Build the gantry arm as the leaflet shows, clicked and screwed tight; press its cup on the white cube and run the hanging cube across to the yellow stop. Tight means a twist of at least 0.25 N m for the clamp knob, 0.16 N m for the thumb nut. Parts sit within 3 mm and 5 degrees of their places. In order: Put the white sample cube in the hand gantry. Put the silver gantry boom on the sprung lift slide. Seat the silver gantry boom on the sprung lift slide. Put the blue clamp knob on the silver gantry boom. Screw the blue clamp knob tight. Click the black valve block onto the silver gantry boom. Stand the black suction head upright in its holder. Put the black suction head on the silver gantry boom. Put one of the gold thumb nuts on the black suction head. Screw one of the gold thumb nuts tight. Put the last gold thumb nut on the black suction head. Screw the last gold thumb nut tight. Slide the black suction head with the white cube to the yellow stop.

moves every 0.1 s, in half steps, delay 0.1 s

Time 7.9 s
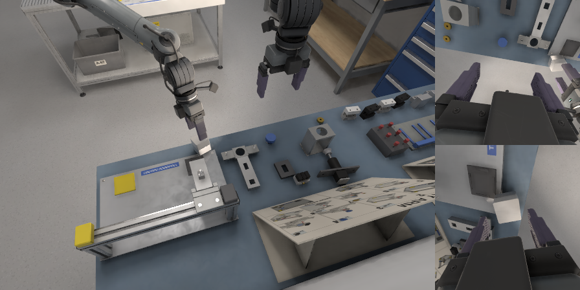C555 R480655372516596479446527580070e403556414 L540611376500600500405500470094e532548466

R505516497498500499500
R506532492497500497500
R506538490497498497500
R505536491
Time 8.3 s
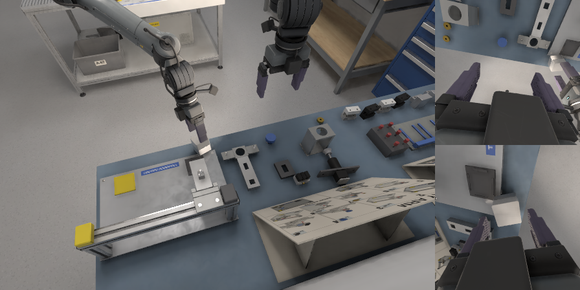C555 R481660372517596477446529579070e405557412 L540611376500600500405500470094e532548466

R506532492498500499500
R508528494
R504516495
hold
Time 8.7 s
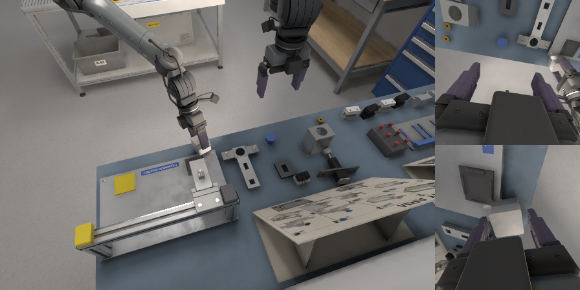C555 R482667370518595476446530579070e409558410 L540611376500600500405500470094e532548466

hold
R499500502500500500460
R500500500500500500460
R500500500500500500460
hold
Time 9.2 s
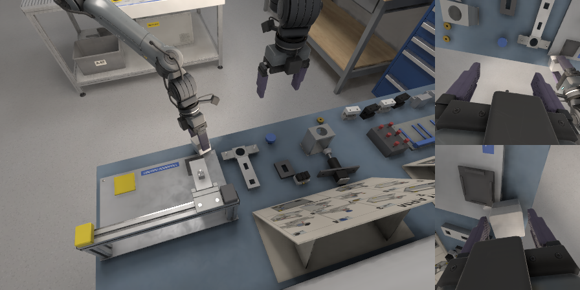C555 R482667370518595476446530579060e409558410 L540611376500600500405500470094e532548466

R500500500500500500460
R500500500500500500460
R500500500500500500490
R500500500500500500490
R500500500500500500490
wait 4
R498474499502496501500
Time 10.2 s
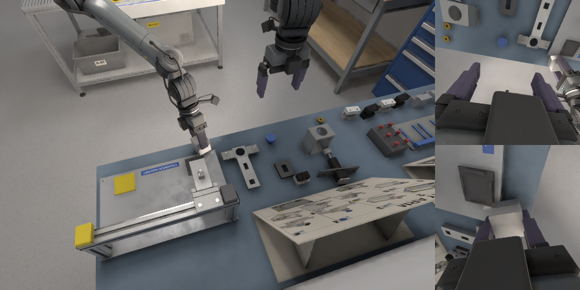C555 R482667370518595476446530579049e409558410 L540611376500600500405500470094e532548466

R500452494500488506500e471496497
R497460479501462514500e470508467
R494480464502436523500e476518438
R493488455503424524500e481520424
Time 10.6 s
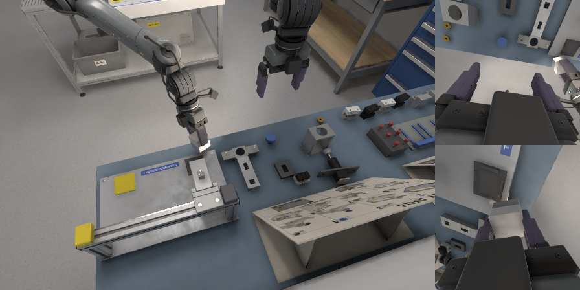C555 R481659365513598483419520555049e403560404 L540611376500600500405500470094e532548466

R493492458505422522500e485516422 L500500500
R493492458506422521500
R493494458507422519500
R493496458510422516500
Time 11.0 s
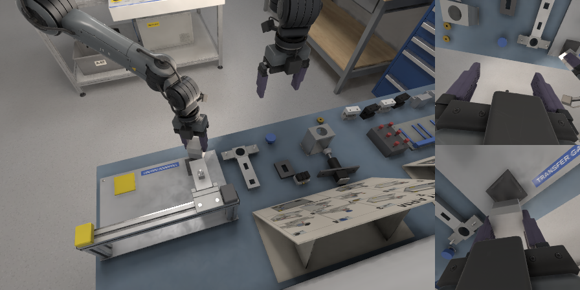C555 R480658357506600492400506508049e401563388 L540611376500600500405500470094e532548466

R491502461511426515500
R493520474508450509500
R499534489505478504500
R501524498
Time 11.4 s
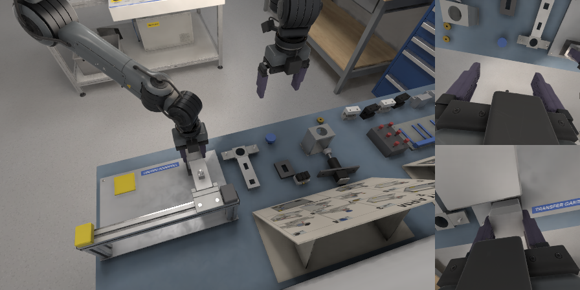C555 R479662351500600499405499470049e405564382 L540611376500600500405500470094e532548466

hold
R498500499500500500500
hold
hold
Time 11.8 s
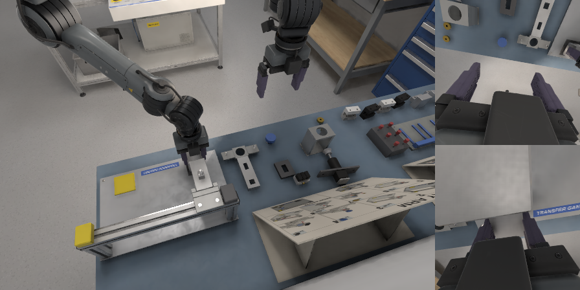C555 R479663351500600500405500470049e406564381 L540611376500600500405500470094e532548466

R501502498
R500506497
R500506497
R501504498
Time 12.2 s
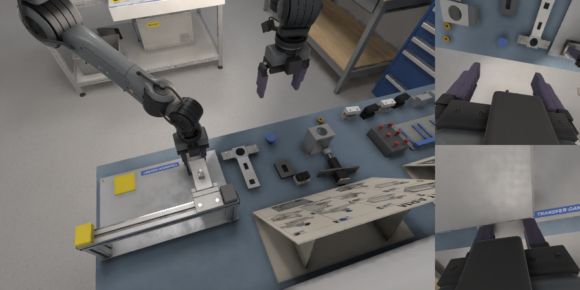C555 R479664351499600500405499470049e406564381 L540611376500600500405500470094e532548466

R500506500
R500508500
hold
R500508500
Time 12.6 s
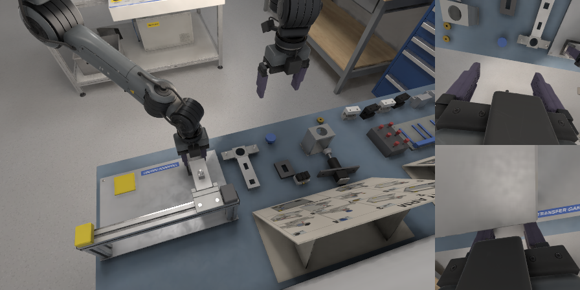C555 R479664351498600500405498470049e407564381 L540611376500600500405500470094e532548466

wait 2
R500500500
R500492500
R500492500
hold
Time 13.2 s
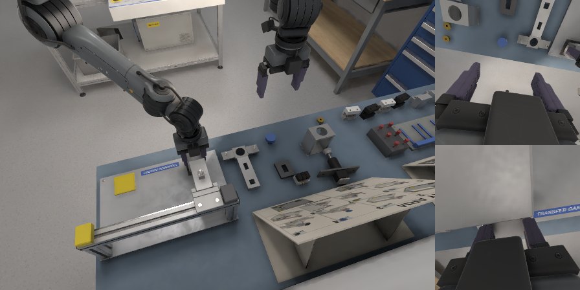C555 R479663351500600500405500470049e406564381 L540611376500600500405500470094e532548466

hold
R502502501
R503506500
R503506500500502497500
R501506498
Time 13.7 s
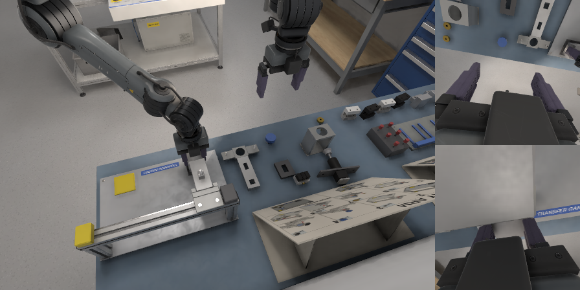C555 R479664351500600500405500470049e406564381 L540611376500600500405500470094e532548466

R500504500500500500500
R500502500
hold
hold
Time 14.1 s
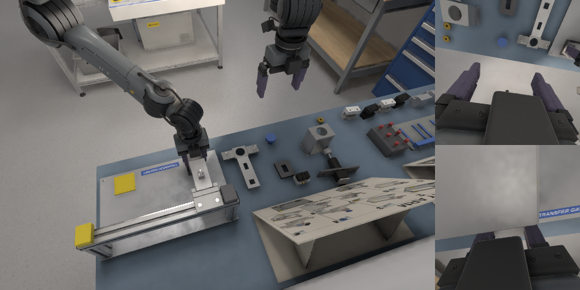C555 R479665351500600500405500470049e407564381 L540611376500600500405500470094e532548466

R500502500500500500514
hold
hold
hold
hold
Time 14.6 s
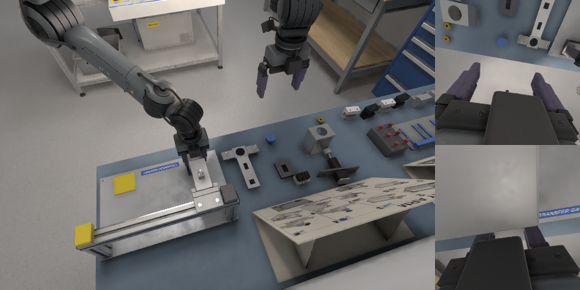C555 R479665351500600500405500470055e407564382 L540611376500600500405500470094e532548466

hold
R498500499
hold
hold
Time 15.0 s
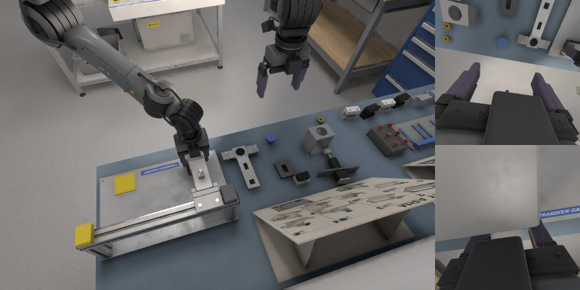C555 R479665350500600500405500470063e407564381 L540611376500600500405500470094e532548466

hold
R500476500 L491524489500500500466
R496450499498500499500 L481552476
R478436492495500493500 L473574467
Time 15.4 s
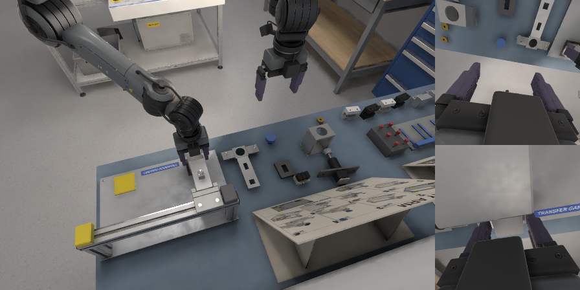C555 R478658350502600499405501470063e404564383 L537619372500600500405500470088e534550463

R459432484493500486500 L467586462
R440438475493500481500 L464592459
R426446470490500478500e415464546 L465592458500502500500
R420452467491500482500e426462542 L465592458
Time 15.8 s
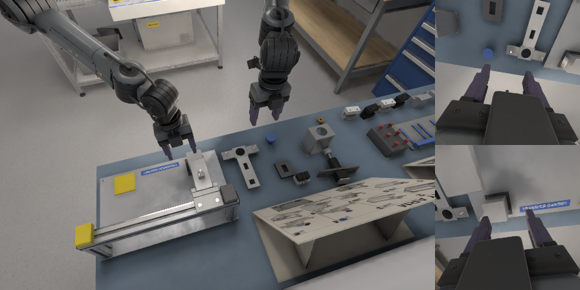C555 R465644345516598492406513470063e387558391 L530639363501600501404501471060e540557451

R418452467496500489500e444466542 L465592458
R419452469 L467592459
R418454470 L467588462
R416454469500500503500 L472568468499502502500
